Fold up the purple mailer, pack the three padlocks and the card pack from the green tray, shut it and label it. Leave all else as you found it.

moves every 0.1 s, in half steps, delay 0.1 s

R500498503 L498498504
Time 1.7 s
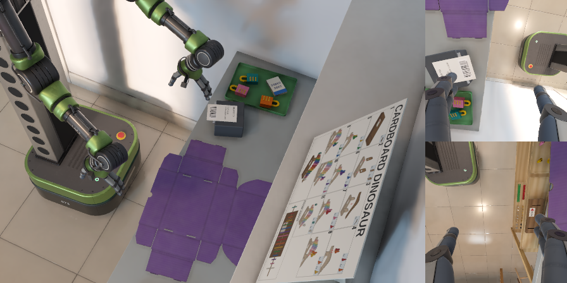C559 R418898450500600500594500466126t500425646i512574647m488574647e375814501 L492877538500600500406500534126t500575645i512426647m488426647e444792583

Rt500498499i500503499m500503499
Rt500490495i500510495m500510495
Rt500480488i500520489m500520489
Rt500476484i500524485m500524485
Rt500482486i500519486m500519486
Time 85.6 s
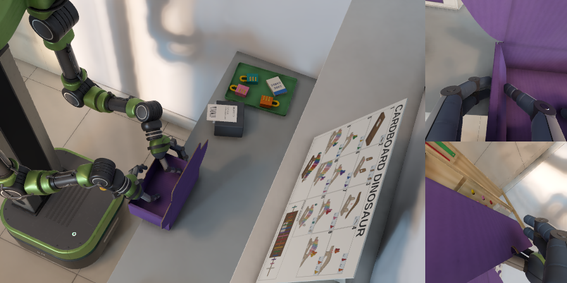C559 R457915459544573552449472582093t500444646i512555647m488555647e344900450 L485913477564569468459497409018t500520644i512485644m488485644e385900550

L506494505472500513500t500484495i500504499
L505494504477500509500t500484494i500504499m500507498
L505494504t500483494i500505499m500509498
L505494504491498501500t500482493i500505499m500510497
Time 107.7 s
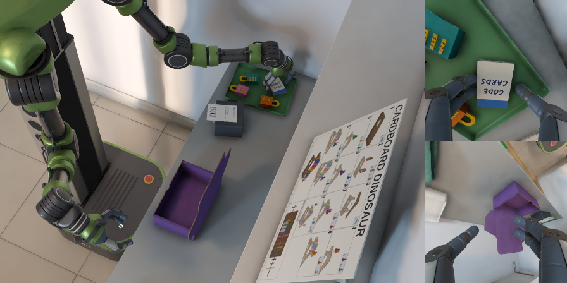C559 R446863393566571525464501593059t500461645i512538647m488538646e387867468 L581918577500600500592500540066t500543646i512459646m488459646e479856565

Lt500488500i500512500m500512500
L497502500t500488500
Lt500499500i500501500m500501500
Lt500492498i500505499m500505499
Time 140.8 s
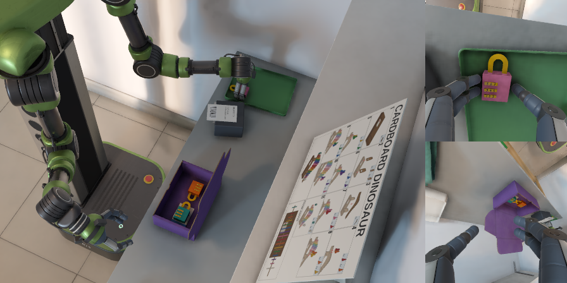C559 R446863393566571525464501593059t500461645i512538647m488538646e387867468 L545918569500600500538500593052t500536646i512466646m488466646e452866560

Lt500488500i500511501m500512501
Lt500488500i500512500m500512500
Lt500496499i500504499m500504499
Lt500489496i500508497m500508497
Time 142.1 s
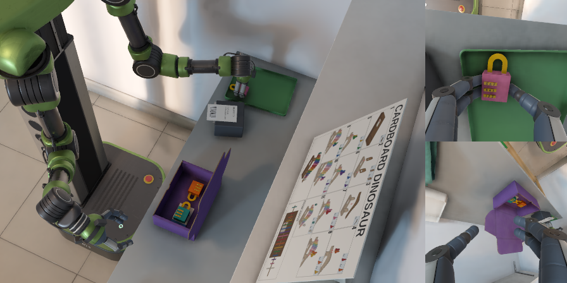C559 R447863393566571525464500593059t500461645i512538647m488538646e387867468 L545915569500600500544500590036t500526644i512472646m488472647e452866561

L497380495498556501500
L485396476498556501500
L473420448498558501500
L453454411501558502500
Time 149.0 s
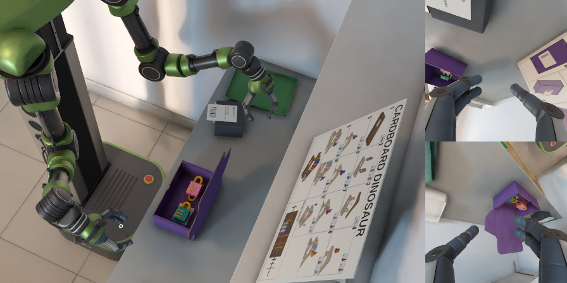C559 R446863393566571525464500593059t500461645i512538647m488538646e387867468 L555876508503583444599505512048t500533646i512468646m488468647e459864556

B479487501
B467480501
B458474501
B452469502
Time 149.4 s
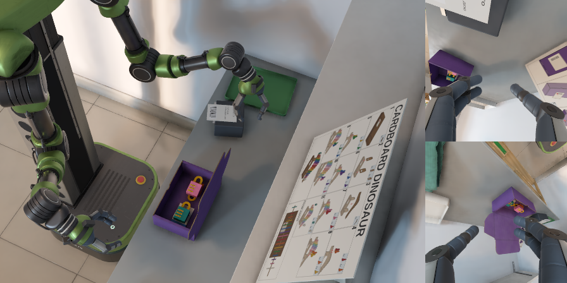C559 R435863392566571525464501593059t500461645i512538647m488538646e378867467 L543876507503583444599505513048t500533646i512468646m488468647e449864555

B448467502
B448467502
B450468501
B454471501
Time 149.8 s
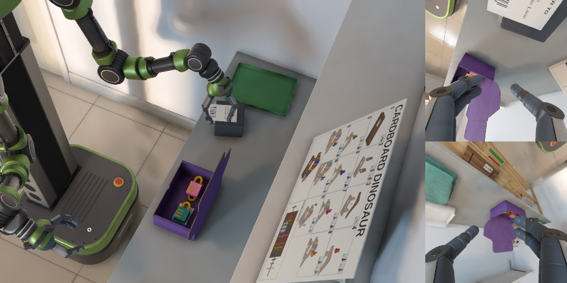C559 R405863387566570526463501593059t500461645i512538647m488538646e346867462 L513875504504583444599504513048t500533646i512468646m488468647e417864551

B461476501
B470481501
B480487501
B491494501
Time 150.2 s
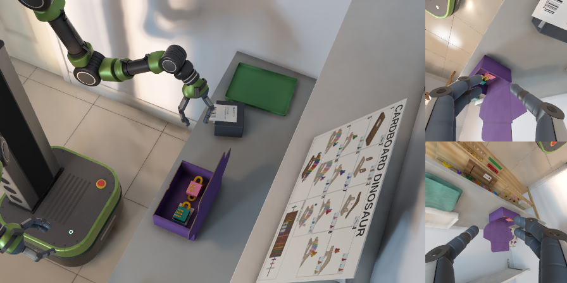C559 R390862385566570526463501593059t500461645i512538647m488538646e332867460 L497875502504583444599504514048t500533646i512468646m488468647e403864549

hold
hold
R550502508503498505500t500501500i500499500m500499500 L540488476497494517500t500502500i500498500m500498500 B500500500
R590504512507496510500t500507499i500494499m500494499 L569468448494486533500
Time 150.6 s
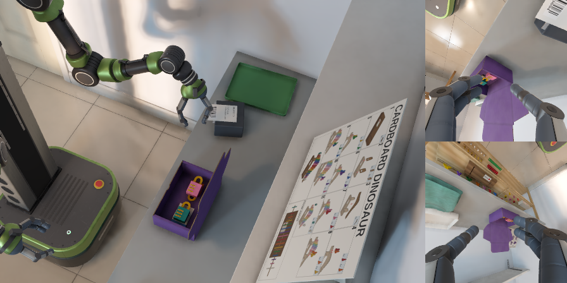C559 R391863385566571526463500593059t500461645i512538647m488538646e329867459 L497876502503583444599505514048t500533646i512468646m488468647e400864548

R620504517510494515500t500503500i500497500m500497500 L590458430493482545500
R632506516510494515500t500507500i500494500m500494500 L592468426494482543500
R636506518509494516500t500499501i500500501m500500501 L588484427497488530500
R634506519509494516500 L579496431
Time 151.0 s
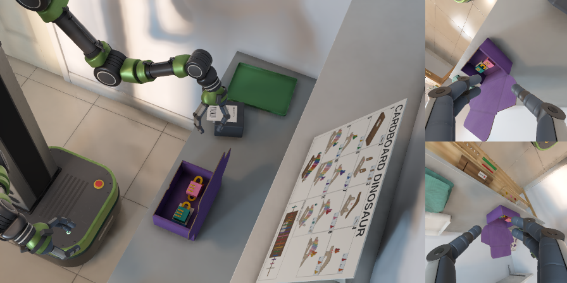C559 R411864388558574533460491591048t500467645i512533646m488533646e333867449 L512870489488580441592531523051t500535645i512467646m488467647e422854541

R631504522510494515500i500501500m500501500 L570506433500498503500
R628504521510494515500t500499500 L561512437
R630504520510494515500 L540510456
R632506519510494515500 L519506479
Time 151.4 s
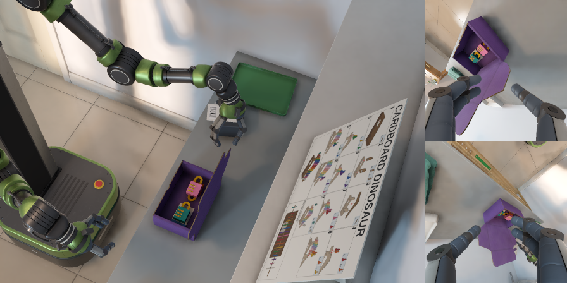C559 R438866392548578541457480588052t500465646i512534647m488534647e350864435 L526872476485579440591535524051t500535645i512466646m488466647e438840533

R633506518510494515500
R632504519508494514500
R628506517508494514500
R624508515508496514500
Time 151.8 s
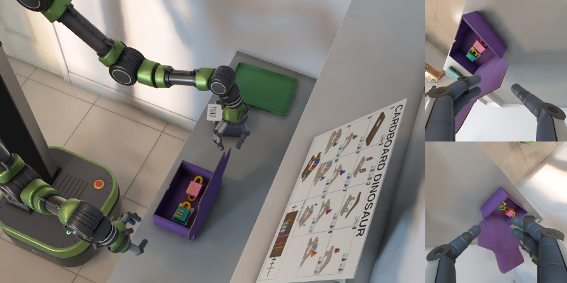C559 R460867394540579547456471585052t500465646i512534647m488534646e364858429 L527872475486579440591534524051t500535645i512466646m488466647e438840532

R617512509506498508500
R611514504
R603518500
R593518500 L497498502
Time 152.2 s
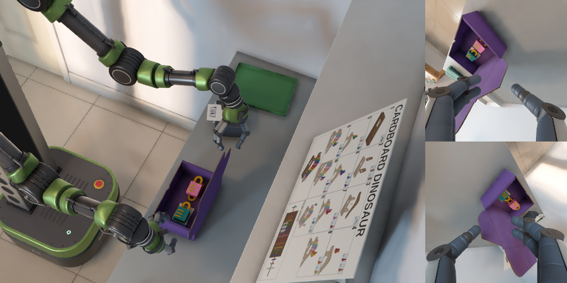C559 R481870396534579551456466583052t500465646i512534647m488534646e381847424 L527872475487579440591534524051t500535645i512466646m488466647e438840532

R562514500
hold
hold
hold
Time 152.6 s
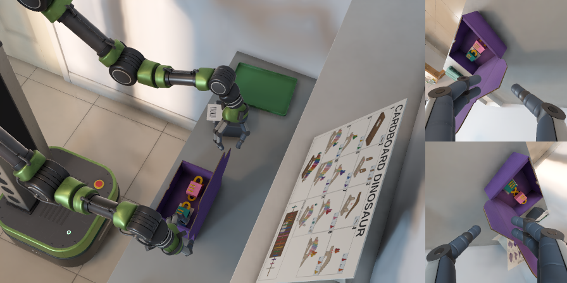C559 R492872396534579550456466583052t500465646i512534647m488534646e390840422 L527872476486579440591534524051t500535645i512466646m488466647e438840533

hold
hold
hold
R505522514 L493522487
R511544529 L486544473
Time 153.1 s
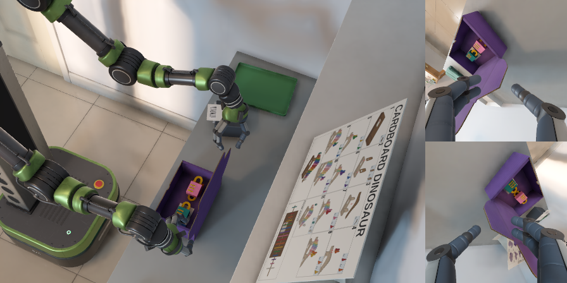C559 R492872396535579550456467583052t500465646i512534647m488534646e389840422 L527872476486579440591534524051t500535645i512466646m488466647e438840533

R515562541 L479562464
R515560541500504500500 L480560462500496500500
R509542533498518501500t500505499i500497499m500497499 L484542474503480500500t500495499i500503499m500503499
R505520521496534505500t500503500i500497500m500497500 L491520484504464499500t500497500i500503500m500503500
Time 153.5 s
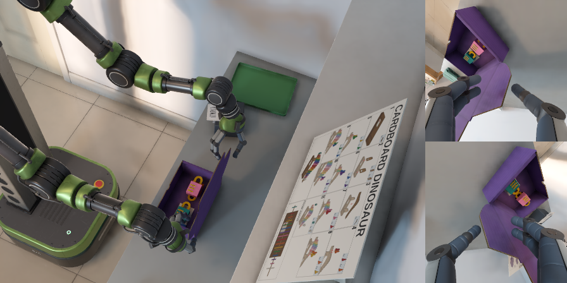C559 R495883402535579550458466584051t500465645i512534647m488534646e389843427 L524883469487579440590534526051t500535645i512467646m488467647e434842530

R503504510495546506500t500506499i500496500m500496500 L494504492507454500500t500495499i500504499m500505499
R500500507495548506500t500514497i500489498m500489498 L494500495507452500500t500487497i500511498m500511498
R495500503497540502500t500501500i500499500m500499500 L494500499504460499500t500496500i500504500m500504500
R492500503500530500500t500507499i500494499m500494499 L492502503500472500500t500494499i500505500m500505500
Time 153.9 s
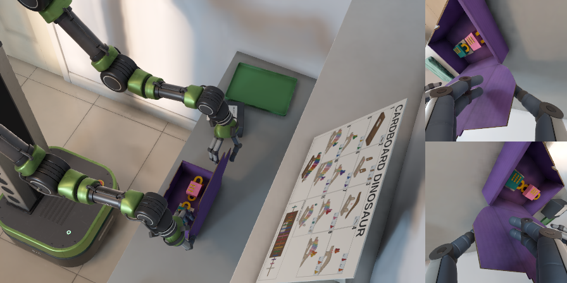C559 R496884404544582537483468593033t500475644i512526645m488526645e387845431 L523884468503581442580533550034t500525644i512474645m488474645e429846528

R490502503502524499500t500512496i500490498m500490498 L490502507498478501500t500488497i500509499m500510498
R486502505503522498500t500517495i500487497m500486497 L487502507496478501500t500480492i500515496m500517495
R486502508504524495500t500512496 L485502506496474501500t500479491i500517494m500521493
R481502511504526495500t500510496i500493498m500487496 L480502507494474499500t500483492m500519493
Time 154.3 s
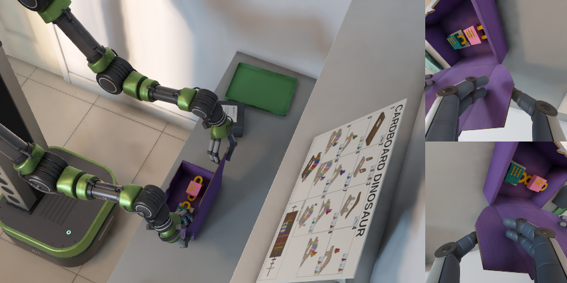C559 R494885404551581530497467594018t500484642i512516643m488523645e384848434 L522885468512580442571534561015t500514641i512485643m488479645e425849529

R478502514499522491500t500510496i500494498m500484495 L476500505495478493500t500483493i500512496m500524491
R478504514492516489500t500511495i500493497m500482493 L475504506495484486500t500486495m500525491
R480506517487514485500t500511495i500494498m500482493 L474504504496486481500t500488496i500507499m500526490
R482506520487514485500t500516494i500489497m500475491 L473506500498486480500t500487495i500508498m500526489
